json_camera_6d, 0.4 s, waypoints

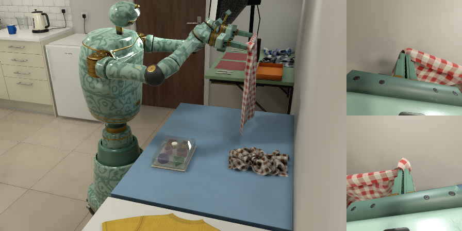R 314 -306 1490, 94 29 -19, -31 41 -86, 2. L 385 -404 1688, 96 25 -13, -23 42 -88, 2. Base. Camera 1638, -2 -90 -43
{"right": {"position": [0.314, -0.306, 1.490], "rotation": [0.172, -0.863, -0.474, -0.306, 0.411, -0.859], "gripper": 0.002}, "left": {"position": [0.385, -0.404, 1.688], "rotation": [0.161, -0.872, -0.461, -0.227, 0.422, -0.878], "gripper": 0.002}, "base": [0.000, 0.000, 0.000]}

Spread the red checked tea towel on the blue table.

{"right": {"position": [0.357, -0.302, 1.477], "rotation": [0.215, -0.849, -0.482, -0.305, 0.411, -0.859], "gripper": 0.003}, "left": {"position": [0.426, -0.401, 1.673], "rotation": [0.157, -0.875, -0.458, -0.223, 0.421, -0.879], "gripper": 0.000}, "base": [-0.001, -0.001, 0.000]}
